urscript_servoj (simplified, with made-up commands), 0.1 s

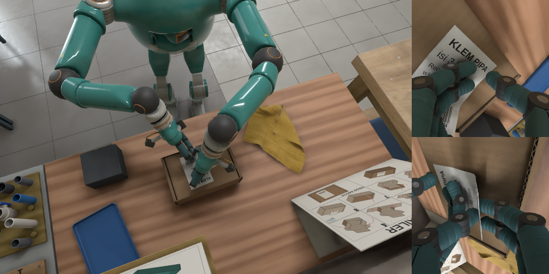R joints 112 46 -55 90 -108 73 50, 648 28 895, 44 42 -80, -81 -19 -55, 0, tips 0 -9 145, 12 5 146, -12 6 146. L joints 119 42 -59 59 -94 78 12, 722 38 885, 30 -33 -89, 79 -43 43, 11, tips 0 15 145, 12 -12 146, -12 -14 147. Torso joints 304. Base. Camera 878 43 1646, -36 5 -93, 11 99 1
right: servoj([1.9632, 0.8006, -0.9590, 1.5785, -1.8883, 1.2740, 0.8710])
right: rq_move(255)
right: set_thumb([0.000, -0.009, 0.145])
right: set_index([0.012, 0.005, 0.146])
right: set_middle([-0.012, 0.006, 0.146])
left: servoj([2.0791, 0.7260, -1.0313, 1.0282, -1.6477, 1.3601, 0.2170])
left: rq_move(233)
left: set_thumb([0.000, 0.015, 0.145])
left: set_index([0.012, -0.012, 0.146])
left: set_middle([-0.012, -0.014, 0.147])
set_torso([0.304])
set_base([0.000, 0.000, 0.0000])

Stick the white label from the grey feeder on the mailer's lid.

right: servoj([1.9722, 0.7918, -0.9587, 1.5571, -1.8842, 1.2765, 0.8601])
right: rq_move(253)
right: set_thumb([0.000, -0.012, 0.145])
right: set_index([0.012, 0.007, 0.146])
right: set_middle([-0.012, 0.009, 0.146])
left: servoj([2.0732, 0.7248, -1.0323, 1.0245, -1.6478, 1.3559, 0.2131])
left: rq_move(226)
left: set_thumb([0.000, 0.015, 0.146])
left: set_index([0.012, -0.019, 0.148])
left: set_middle([-0.012, -0.014, 0.146])
set_base([0.000, 0.000, -0.0002])
